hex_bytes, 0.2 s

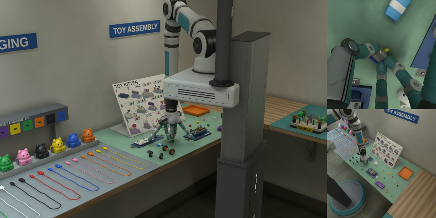R 40 791 1984, 0 100 0, -6 0 100, 15, tips 0 -22 146, 110 -36 132, 7 10 148, -7 10 148, -111 -36 131. Base. Camera 811, 0 30 95, 100 0 0

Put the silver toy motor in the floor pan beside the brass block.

800800800800800800FF1800800800800800800800800800800800800800800800800800800
